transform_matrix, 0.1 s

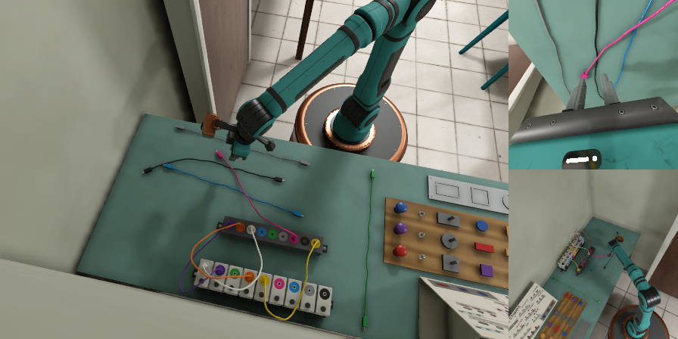R 685 -239 91, 17 -26 -95, 86 52 1, 28. Camera 1043 87 1002, -35 -23 -91, -59 81 2
matrix: -0.489 0.856 0.168 0.685 0.814 0.517 -0.263 -0.239 -0.312 0.008 -0.950 0.091; gripper: 0.028

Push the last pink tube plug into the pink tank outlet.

matrix: -0.034 0.999 0.016 0.686 0.922 0.038 -0.385 -0.281 -0.386 0.002 -0.923 0.081
